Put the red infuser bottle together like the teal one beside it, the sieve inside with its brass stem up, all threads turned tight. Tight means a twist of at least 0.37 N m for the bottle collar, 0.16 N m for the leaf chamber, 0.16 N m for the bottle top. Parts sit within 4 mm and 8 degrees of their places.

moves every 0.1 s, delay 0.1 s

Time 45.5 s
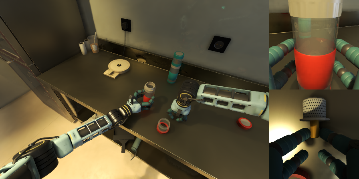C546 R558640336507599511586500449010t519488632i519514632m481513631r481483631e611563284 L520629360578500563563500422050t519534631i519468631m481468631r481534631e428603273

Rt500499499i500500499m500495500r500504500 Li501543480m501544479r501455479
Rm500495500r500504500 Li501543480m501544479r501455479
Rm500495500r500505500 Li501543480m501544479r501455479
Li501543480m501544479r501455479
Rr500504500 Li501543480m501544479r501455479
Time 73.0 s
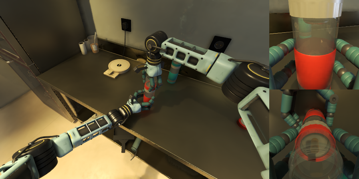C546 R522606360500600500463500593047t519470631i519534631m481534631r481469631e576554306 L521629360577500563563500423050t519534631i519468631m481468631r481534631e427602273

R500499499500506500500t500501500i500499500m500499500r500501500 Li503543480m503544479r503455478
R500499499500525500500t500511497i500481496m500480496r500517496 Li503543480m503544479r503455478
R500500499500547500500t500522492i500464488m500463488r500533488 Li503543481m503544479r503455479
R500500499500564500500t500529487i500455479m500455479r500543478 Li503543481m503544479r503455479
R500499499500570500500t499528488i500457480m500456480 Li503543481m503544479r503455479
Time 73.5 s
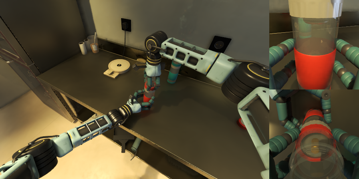C546 R522606360500600500495500600041t520474630i519531631m481532631r481473631e576554306 L521629360578500563563500422050t519534631i519468631m481468631r481534631e427602274

R500499499500572500500i500457480r500541479 Li503543481m503544479r503455479
R500499498500573500500 Li503543481m503544479r503455479
R500499498500573500500 Li503543481m503544479r503455479
R501499498500573500500 Li503543481m503544479r503455479
R501499498500573500500 Li503543481m503544479r503455479
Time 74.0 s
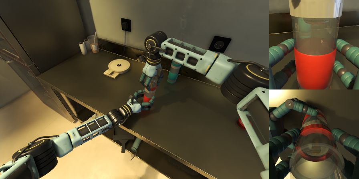C546 R522606360500600500578500562040t520475630i519531631m481531631r481473631e576555306 L521629359578500563563500422050t519534631i519468631m481468631r481534631e427602273

R501500498500573500500 Li503543481m503544479r503455479
R500500498500573500500 Li503543481m503544479r503455479
R500500498500573500500 Li503543481m503544479r503455479
R501500498500573500500 Li503543481m503544479r503455479
R501500498500573500500e499497501 Li503543481m503544479r503455479
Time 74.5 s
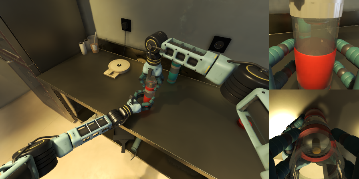C546 R522606360500600500592500462040t520475630i519531631m481531631r481473631e576555306 L521629359578500563563501422050t519534631i519468631m481468631r481534631e427602273

R501500498500573500500 Li503543481m503544479r503455479
R500500498499573500500 Li503543481m503544479r503455479
R500500498499573500500 Li503543481m503544479r503455479
R500500498499573500500 Li503543481m503544479r503455479
R500500498499573499500 Li503543481m503544479r503455479
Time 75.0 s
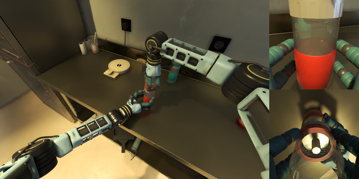C546 R522606360500600501501501400040t520475630i519531631m481531631r481473631e577555306 L521629359578499563563501422050t519534631i519468631m481468631r481534631e427602273

R500500497499573500500 Li503543481m503544479r503455479
R499500497499572500500 Li503543481m503544479r503455479
R499499497500572500500 Li503543481m503544479r503455479
R499499498499572500500 Li503543481m503544479r503455479
R499499498499569500500 Li503543481m503544479r503455479
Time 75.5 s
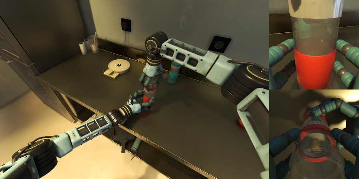C546 R522606360500600501413501450040t520475630i519531631m481531631r481473631e576555306 L520629359578499563563500422050t519534631i519468631m481468631r481534631e427602273

R499499498499550500500 Li503543481m503544479r503455479
R499499498500527500500 Li503543481m503544479r503455479
Li503543481m503544479r503455479
Lt499472493i503544480m503544479r503456479
Li503544480m503544479r503456479
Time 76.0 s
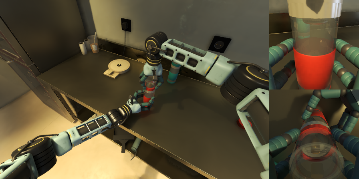C546 R522606360500600500400500500040t519474630i519531631m481531631r481473631e576556306 L521629359579499561561500421050t519534631i519467631m481467631r481534630e427601274

Li503544480m503544479r503456479
Rt500514496i500477494m500476494r500523493 Li503544479m503544478r503456479
Rt500499500i500501500m500501500r500501500 Li503544479m503544478r503456479
R499499499500501500500t500498500i500502500m500502500r500498500 Li503544480m503544479r503456480
Rt500497500i500504500m500504500r500497500 Li503544480m503544479r503456480
